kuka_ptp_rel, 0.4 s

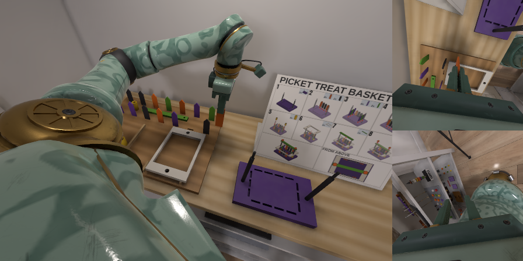R joints -2 46 -80 66 -98 -37 77, 147 -298 538, 54 37 -76, -69 -32 -65, 34. L joints 69 67 -53 112 -145 133 -63, 429 358 1023, -1 0 -100, -81 -58 1, 4. Torso joints 334. Base. Head 54 47. Camera 114 65 1370, 41 55 -73, 81 -59 0

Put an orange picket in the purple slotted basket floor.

R: PTP_REL {A1 -0.10, A2 0.17, A3 0.14, A4 0.34, A5 0.15, A6 0.06, A7 -0.30}
L: PTP_REL {A1 11.46, A2 -13.36, A3 -13.06, A4 -1.97, A5 2.15, A6 -2.35, A7 15.27}
L: GRIP(0.0)
SET_torso({t1 -0.8})
